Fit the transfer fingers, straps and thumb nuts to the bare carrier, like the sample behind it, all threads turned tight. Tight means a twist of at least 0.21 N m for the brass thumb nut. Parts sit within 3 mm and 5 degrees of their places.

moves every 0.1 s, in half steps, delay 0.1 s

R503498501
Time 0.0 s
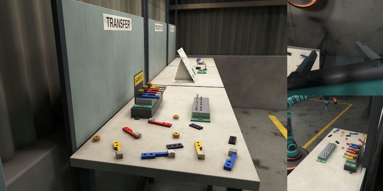C515 R613550358500600500513500401110

B504499500
B514495500
R499498503 B527489500
B540484500
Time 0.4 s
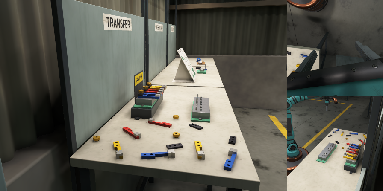C515 R610550358500600500513500401110

B550481500
B556479500
B557478500
B556479500
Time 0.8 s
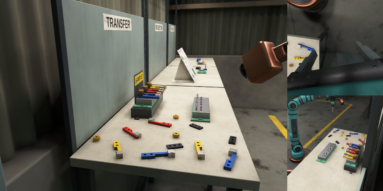C515 R587550364500600500513500401110

B551481499
B542484499
B530488500
B516494500
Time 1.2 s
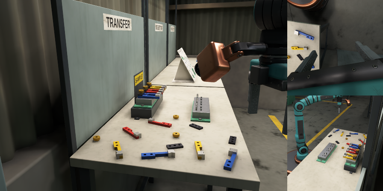C515 R566550369500600500513500401110

hold
hold
hold
hold
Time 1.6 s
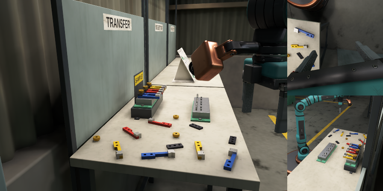C515 R565549370500600500513500401110

hold
hold
hold
R503508516500490500460
R503522535500480500460
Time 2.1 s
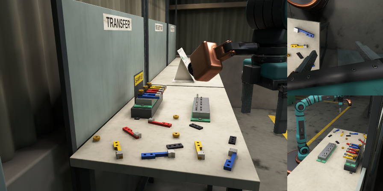C515 R564550370500600500513500401110

R504550564500462500460
R505578585500448500460
R505600599500438500466
R507610605500434500500
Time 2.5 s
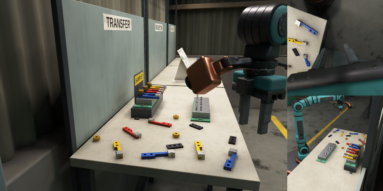C515 R564560381500600500537500407039

R505614606498434501500
R507616605498434501500
R506614601501438502500
R507610592501442502500
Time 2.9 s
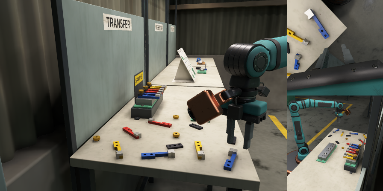C515 R565581399501600500571499429036

R504588570501456502500
R503564547500470500500
R501532523
R503512510
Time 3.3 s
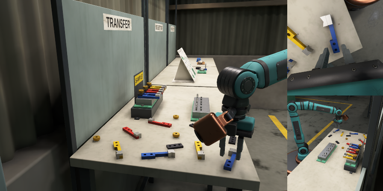C515 R565596411500600500586500450036

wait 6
R503496501
hold
hold
hold
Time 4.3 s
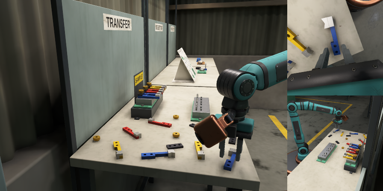C515 R566597412500600500587500450036

R501516497
R501532496
R501538496
R502528499
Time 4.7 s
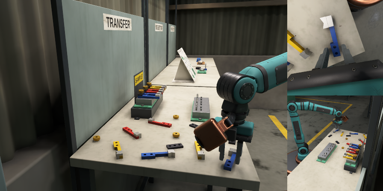C515 R565600411500600500587500450036

hold
R503504501
hold
hold
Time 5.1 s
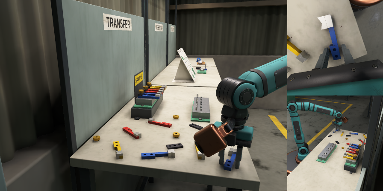C515 R566603411500600500587500450036

hold
R502498499500500500464
hold
hold
hold
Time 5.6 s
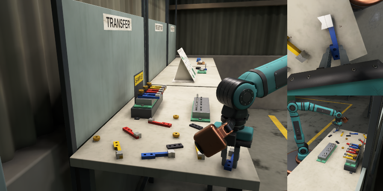C515 R566603411500600500587500450021

R501494502
R501482502
R501468510500502500500
R502454546500514500500
R503448585500530500500
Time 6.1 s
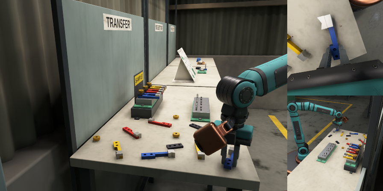C515 R565601411500600500587500450022

R503448623501542502500
R503450642503550501500
R504454652503552501500
R502454655504554499500
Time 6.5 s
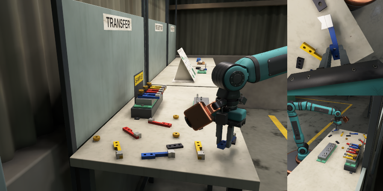C515 R565593429500600499574499432022

R503456657504554499500
R503460657504554499500
R503464657502554499500
R503466657502554499500
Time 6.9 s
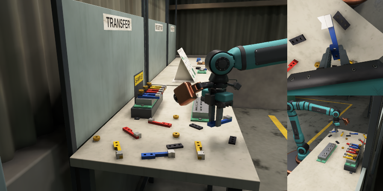C515 R565585457500600499548499412022

R503468657502556499500
R503470657504556499500
R506476658504556499500
R503484657504554499500
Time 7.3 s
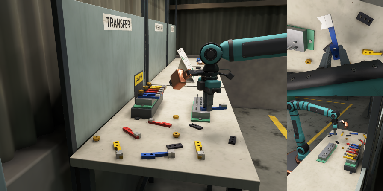C515 R566580484500600499516499401022

R502498649502552499500
R503512632502546499500
R502528590502532499500
R503534547
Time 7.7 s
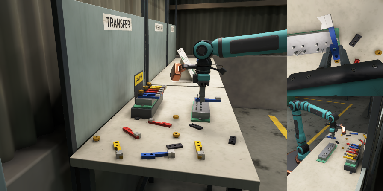C515 R566579510500600499484499401022

R502524514
R503510503
hold
hold
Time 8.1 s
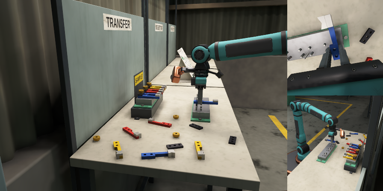C515 R566584516500600500477500403022

hold
hold
hold
R503496497
R503496495
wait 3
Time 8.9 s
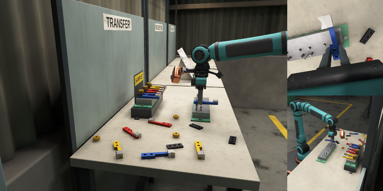C515 R566585516500600500477500403022

R503502497500502500500
R505508496
R505512496500502500500
R503512497
R501512497
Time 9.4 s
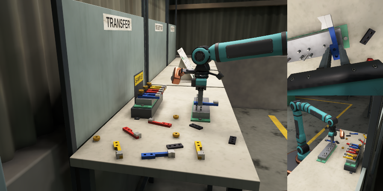C515 R566586516500600500476500403022

R501512497
R502514499
R504518499
R502520499
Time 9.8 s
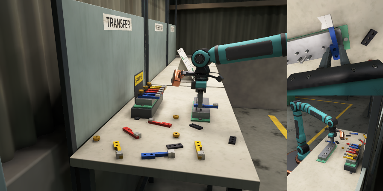C515 R566589516500600500476500403022

R502520499
R502512499
hold
hold
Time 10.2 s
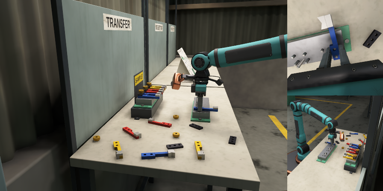C515 R566593516500600500476500403022

hold
hold
R501498497500500500511
hold
hold
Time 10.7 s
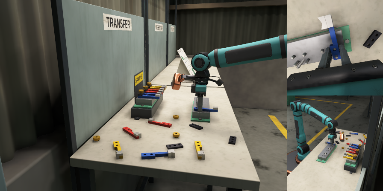C515 R566593516500600500476500403032

hold
R504490499
R502474499
R502444499
R501408497
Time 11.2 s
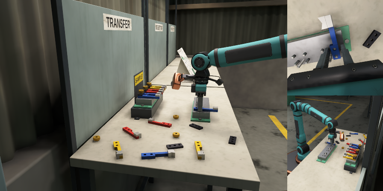C515 R566592516500600500476500403033

R487406475
R460432437500494500500
R433474400500490500500
R418502379500486500500
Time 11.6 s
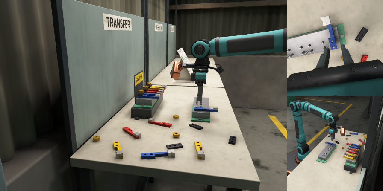C515 R564578512500600500477500403033

R415516370500486500500
R413522369500486500500
R413524369499488503500
R413526369499488503500
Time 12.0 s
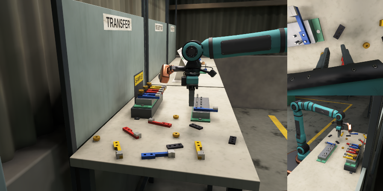C515 R549579491501600501485501401033

R413528369498486501500
R413528369498486501500
R411530369498486501500
R413530371498488501500
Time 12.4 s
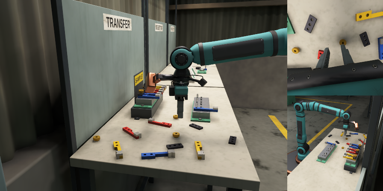C515 R533584468501600501493501400033

R413532371498486501500
R413532371498486501500
R415534374498486501500
R421534383498488501500
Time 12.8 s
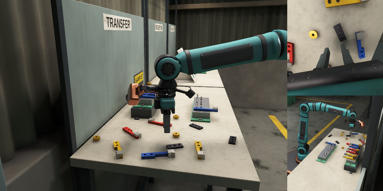C515 R518589445501600501502501400033

R434532402499490503500
R454526429
R474516460
R490508482498498501500
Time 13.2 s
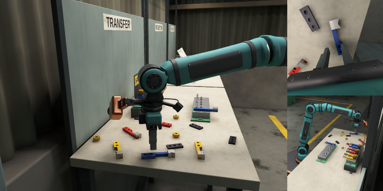C515 R505595427500600501508501400033

hold
hold
hold
hold
hold
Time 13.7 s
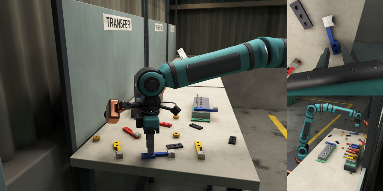C515 R504597425500600500509500400033

R501498502
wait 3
R501514502500500500503
R501530502
R501536502
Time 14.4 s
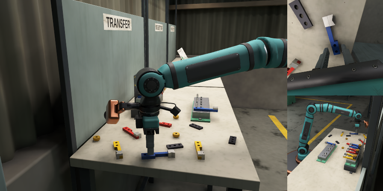C515 R504598425500600500509500400036

R503528501
hold
hold
R502498499
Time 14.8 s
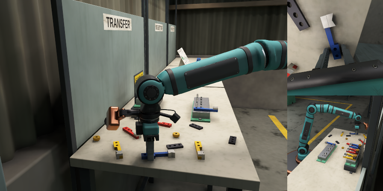C515 R504603425500600500509500400036

hold
hold
R502498499500500500464
hold
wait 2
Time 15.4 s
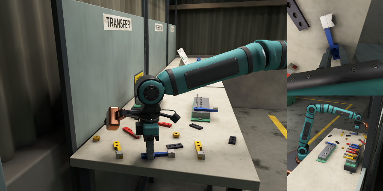C515 R504603425500600500509500400021

R503490501
R503476501
R513464519500502500500
R533458550500504500500
R557456584500508500500
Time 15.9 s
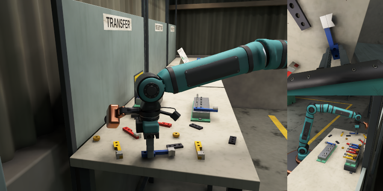C515 R504600426500600500509500400022

R576456610500510500500
R583460624502512499500
R587464629502512499500
R587466629502512499500
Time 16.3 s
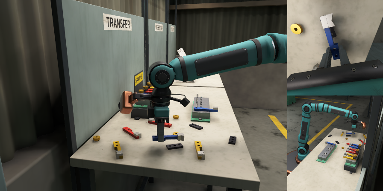C515 R515593443500600499503499400022

R587466629502512499500
R587468629502512499500
R587470629502512499500
R587472631502512499500
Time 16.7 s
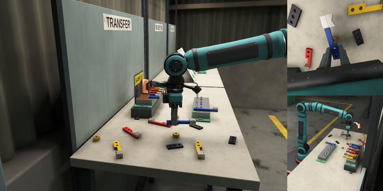C515 R530588466500600500496500400022

R589472631501512497500
R587474631501512497500
R587474631502512499500
R587478631502512499500
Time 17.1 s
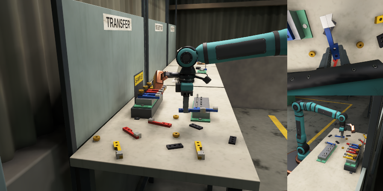C515 R545584489500600499488499401022

R589480631502514499500
R585488626501512497500
R578494615502512499500
R561506589502508499500
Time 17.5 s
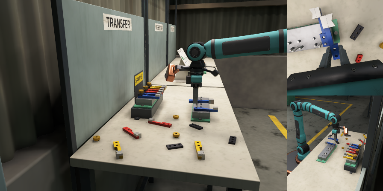C515 R560581512500600499480499402022

R537518555
R519520525
R507514508
hold
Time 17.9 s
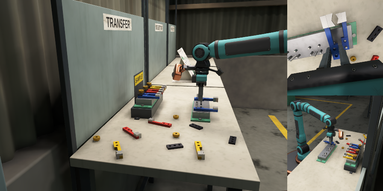C515 R568583524500600500477500403022

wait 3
R501496497
R501496496
hold
hold
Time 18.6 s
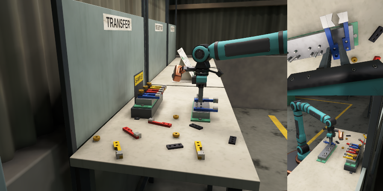C515 R568584525500600500477500403022

hold
R502508499
R502518499
R502522499
R501518497
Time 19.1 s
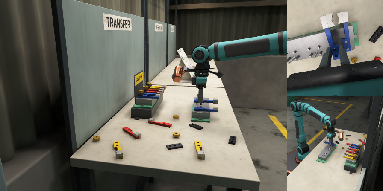C515 R568586525500600500477500403022

R503516497
R503518497
R502520499
R502518499
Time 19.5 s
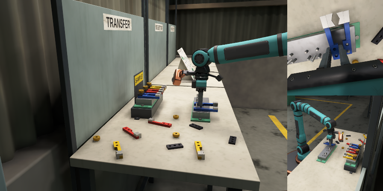C515 R568590524500600500477500403022

R502512499
hold
hold
hold
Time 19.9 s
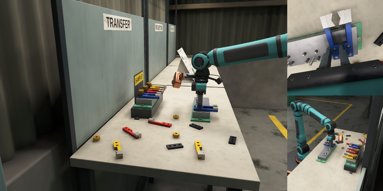C515 R568593525500600500477500403022

R503498497500500500510
R503498497500500500505
hold
hold
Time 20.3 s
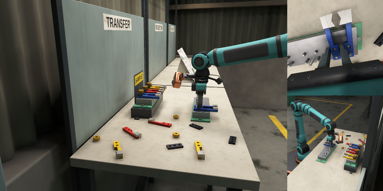C515 R568593525500600500477500403027

R502484499
R502464499
R499428498500498500500
R494390496500494500500
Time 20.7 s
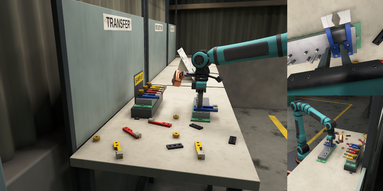C515 R568590525500600500477500403027

R468386481500474500500
R427418459500442500500
R390466439500412500500
R369500429500396500500
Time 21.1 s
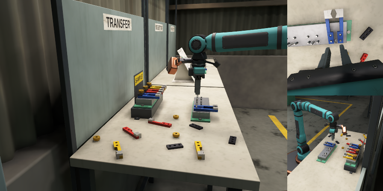C515 R561573520500600500498500400027

R366518426500392500500
R368526425498392501500
R368530425498392501500
R366534426498392501500
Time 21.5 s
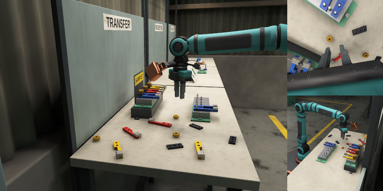C515 R537576508501600501559500419027

R366538426498394501500
R368542425498394501500
R369544427498394501500
R369546427498394501500
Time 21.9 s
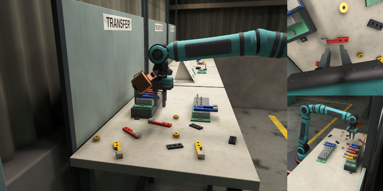C515 R514582495501600500596499472027

R371548429498396501500
R374550430500398500500
R389548438501412502500
R415542452501432502500
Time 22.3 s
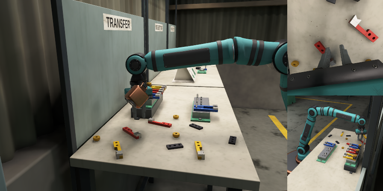C515 R491591483501600500594499535027

R450528470498458501500
R479512486498480501500
hold
hold
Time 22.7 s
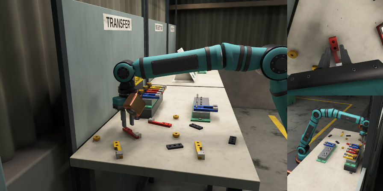C515 R481596478501600500582499557027

hold
hold
R501516497500498500509
R501532497
R501536497
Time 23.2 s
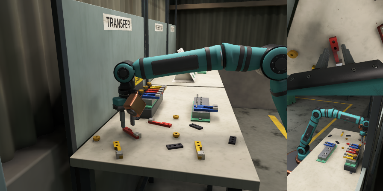C515 R481598478500600500582500558036

R501526497
R501512497
R502504499
hold
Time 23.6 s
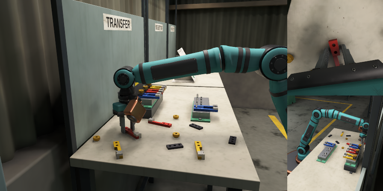C515 R481603478500600500581500558036

hold
hold
R501496497500500500464
hold
hold
